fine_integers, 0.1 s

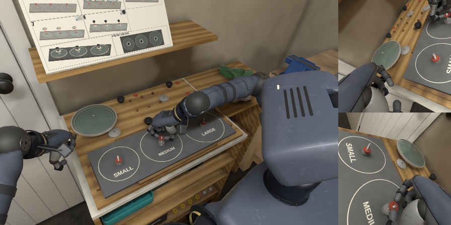R 440 23 60, 0 0 -100, 78 62 0, 8, tips 17 30 107, 18 62 108, 7 44 66, -10 42 58, -21 41 53. L 476 332 120, 0 -1 -100, -76 65 -1, 18, tips 17 -24 107, 17 -70 108, 7 -43 74, -10 -40 66, -21 -39 60. Base. Camera 11 306 671, 59 -43 -68, -54 -84 5
44037,2322,6007,-13603,-28314,-47,770,1725,3007,10708,1812,6178,10803,665,4376,6607,-1016,4189,5835,-2148,4108,5283,47607,33193,12006,13159,-28432,148,1755,1697,-2409,10672,1701,-6993,10783,667,-4334,7366,-973,-3986,6631,-2107,-3874,5981,0,0,0

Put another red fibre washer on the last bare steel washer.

44033,2236,4694,-13596,-28301,-42,485,1726,3128,10592,1877,5742,10575,665,4425,6559,-1032,4239,5756,-2104,4107,5241,50726,32679,11192,14363,-27192,538,4064,1497,-808,11972,1501,-9093,12483,668,-4327,7291,-975,-3990,6570,-2083,-3866,5986,-6,0,-3
